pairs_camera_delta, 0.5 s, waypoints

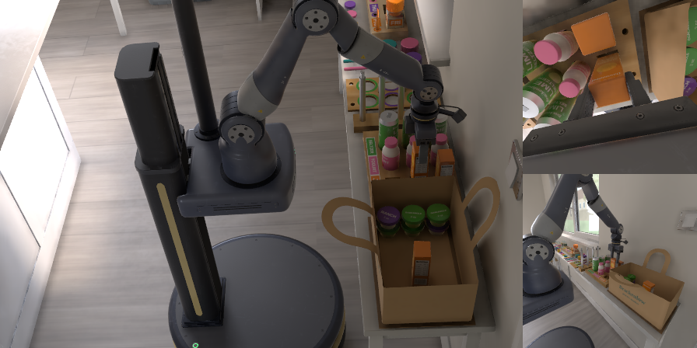R 410 -58 1843, 10 69 71, -2 72 -70, 47. Base. Camera 1468, -11 -69 -72

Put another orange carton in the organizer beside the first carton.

position x=+2 y=+12 z=+13 rotation rx=+0.1 ry=+0.9 rz=+1.0 grip=-2
